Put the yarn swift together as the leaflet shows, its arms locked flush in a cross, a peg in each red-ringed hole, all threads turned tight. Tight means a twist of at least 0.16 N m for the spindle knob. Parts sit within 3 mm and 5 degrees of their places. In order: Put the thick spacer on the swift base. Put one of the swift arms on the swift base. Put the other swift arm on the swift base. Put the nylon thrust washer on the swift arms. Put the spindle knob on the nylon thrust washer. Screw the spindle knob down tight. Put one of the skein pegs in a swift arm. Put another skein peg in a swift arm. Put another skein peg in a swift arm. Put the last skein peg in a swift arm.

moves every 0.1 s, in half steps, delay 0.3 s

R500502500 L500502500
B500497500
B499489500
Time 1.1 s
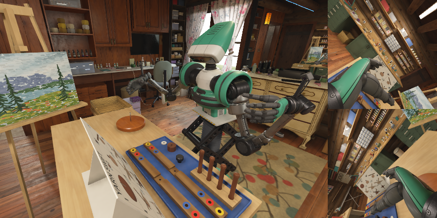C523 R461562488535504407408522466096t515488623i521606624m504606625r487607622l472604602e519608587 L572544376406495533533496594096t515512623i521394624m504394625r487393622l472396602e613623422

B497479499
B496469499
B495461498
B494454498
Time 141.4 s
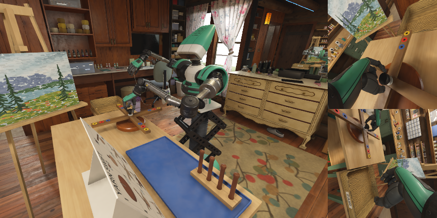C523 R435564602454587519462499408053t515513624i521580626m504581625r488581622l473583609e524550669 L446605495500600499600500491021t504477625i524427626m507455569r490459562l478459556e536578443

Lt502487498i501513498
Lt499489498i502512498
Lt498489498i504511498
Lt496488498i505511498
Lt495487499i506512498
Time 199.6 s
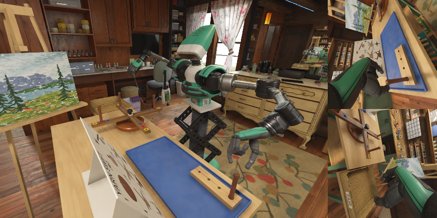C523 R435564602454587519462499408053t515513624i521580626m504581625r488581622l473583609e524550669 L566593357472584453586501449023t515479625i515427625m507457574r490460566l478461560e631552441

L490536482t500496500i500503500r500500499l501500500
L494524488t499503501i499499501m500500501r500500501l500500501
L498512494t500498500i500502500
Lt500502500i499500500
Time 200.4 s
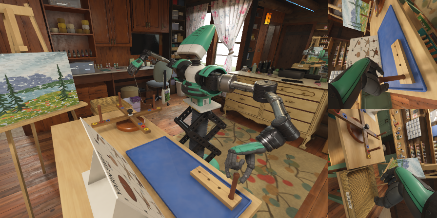C523 R435564602454587519462499408053t515513624i521580626m504581625r488581622l473583609e524550669 L562603352472584453586501449016t515475624i515431625m507457574r490460566l479461560e625554436

Lt500491500
Lt500495499i500505499m500500499r500500499l500500499
Lt500492497i501508497m500500497r500500497l500500497
Ll501500497
Lm500500497r500500497
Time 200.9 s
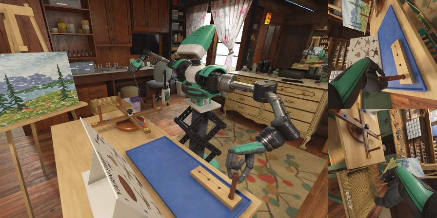C523 R435564602454587519462499408053t515513624i521580626m504581625r488581622l473583609e524550669 L562603352472584453586501449004t515467625i515439626m507457574r490460566l479461560e625554436

Lt501492498m500500497r500500497l501499498
Lm500500497l500500498
Lm500500497r500500497l500500498
Lm500500497r500500497l500500498
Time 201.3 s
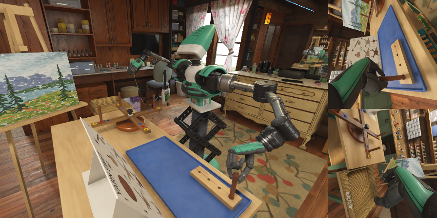C523 R435564602454587519462499408053t515513624i521580626m504581625r488581622l473583609e524550669 L563603352472584453586501449003t515466624i516440625m507456570r490460562l479460556e625554436

L500496500
L500486500m500500497r500499497l500499498
L498472502
L496462504
L482458518500504498500m500499498r499499499l500499499
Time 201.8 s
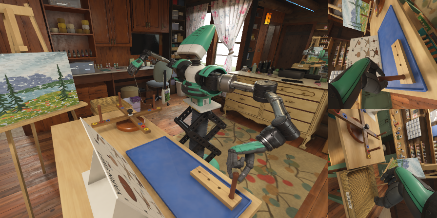C523 R435564602454587519462499408053t515513624i521580626m504581625r488581622l473583609e524550669 L562602352472584453586501449003t515466624i516440625m507456566r490460559l479460554e625554436

L461460543500506500500
L442472565500508500500
L434486578500508500500r500499499l500499499
L430496582500508500500
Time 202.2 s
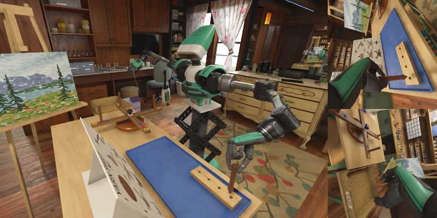C523 R436564602454587519462499408053t515513624i521580626m504581625r488581622l473583609e524550669 L560594355472584454585500448003t515466624i516440625m507456564r490459557l478459552e626553437

L430500580500510502500
L430500580500510502500
L428500582502510500500
L428500582502508500500
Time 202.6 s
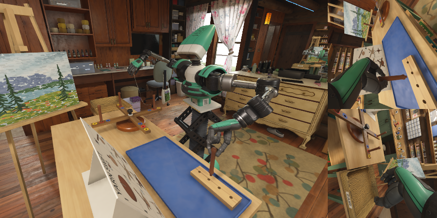C523 R435564602454587519462499408053t515513624i521580626m504581625r488581622l473583609e524550669 L546591371470584455582499443003t515466624i516440625m507455563r490458556l478458551e631551441

L428500580500508502500
L428498580500510502500
L428494580500510500500
L430492582500510500500
